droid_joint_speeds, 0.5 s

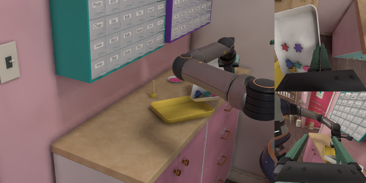R joints 73 48 -58 83 -23 77 -85, 442 -98 326, -26 96 -7, 93 27 25, 80. L joints 91 27 -88 84 -100 52 28, 599 10 162, 47 -48 -75, -58 -80 15, 3. Torso joints 347. Camera -673 757 693, 89 -22 -40, -24 -97 1

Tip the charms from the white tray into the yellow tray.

[0.00, 0.00, 0.00, 0.00, 0.00, 0.00, 0.00, 0.00, -0.34, 0.49, 0.35, 0.19, 0.55, -0.42, -0.51, 1.00, 0.000]
